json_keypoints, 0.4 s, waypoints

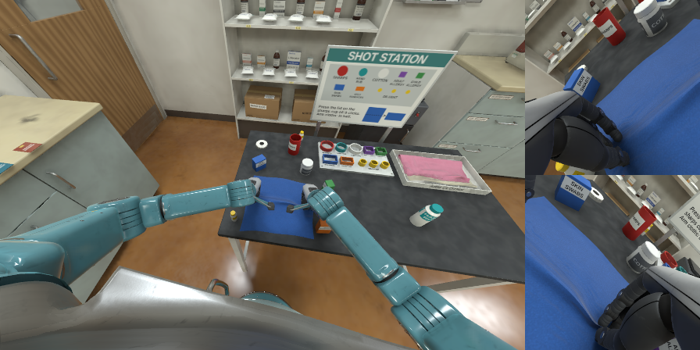R 483 -68 15, 0 0 -100, 100 8 0, 0, tips 16 36 123, 21 51 124, 5 47 125. L 470 124 16, 1 0 -100, -100 -8 -1, 3, tips 15 -39 126, 21 -68 126, 5 -47 125. Base. Camera 124 17 609, 61 14 -78, 22 -98 0
{"right": {"points": [483.7, -67.8, 135.1, 473.3, -68.8, 15.1, 493.2, -67.1, 15.0], "thumb": [15.9, 35.9, 123.1], "index": [20.9, 50.6, 124.3], "middle": [4.6, 46.6, 124.9]}, "left": {"points": [469.0, 124.0, 136.2, 458.4, 122.8, 16.2, 481.5, 124.7, 16.3], "thumb": [15.5, -39.4, 125.8], "index": [21.1, -67.8, 125.6], "middle": [4.5, -47.3, 125.3]}, "base": [0.0, 0.0, 0.000]}

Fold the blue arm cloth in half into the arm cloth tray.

{"right": {"points": [484.0, -67.8, 133.9, 473.4, -68.8, 14.0, 493.4, -67.2, 13.9], "thumb": [15.8, 43.9, 121.4], "index": [21.0, 45.5, 122.4], "middle": [4.6, 42.8, 123.9]}, "left": {"points": [466.4, 124.5, 138.9, 451.6, 123.8, 18.9, 480.6, 126.2, 18.8], "thumb": [14.7, -33.1, 123.5], "index": [21.1, -59.7, 124.8], "middle": [4.3, -59.8, 124.8]}, "base": [0.1, -0.2, 0.000]}
